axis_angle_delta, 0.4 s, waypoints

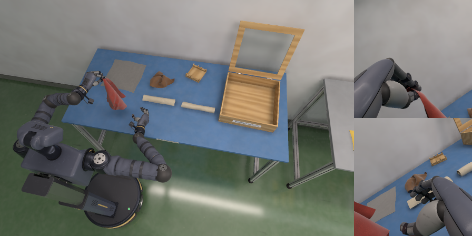R 482 -270 1041, 61 70 -38, 77 -63 8, 55, tips 15 12 125, 21 82 125, 4 82 125, -12 82 122, -27 85 109. L 557 -77 1283, 72 -28 -64, -63 15 -77, 0, tips 13 -41 124, 23 -49 125, 3 -49 125, -13 -47 121, -28 -49 109. Base. Camera -179 -724 2341, 45 12 -88, 20 -98 -4

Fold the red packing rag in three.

right position: 0.0 0.0 0.0; thumb: 0.0 0.0 0.0; index: 0.0 0.0 0.0; middle: 0.0 0.1 0.0; ring: 0.0 0.0 0.0; little: 0.0 0.0 0.0
left position: 0.0 0.0 0.0; rotation: -0.63 -0.78 -0.01 0.1; thumb: 0.4 -1.7 -0.7; index: -0.3 1.2 -0.5; middle: 0.1 0.4 -0.2; ring: 0.0 0.0 0.0; little: 0.0 0.0 0.0
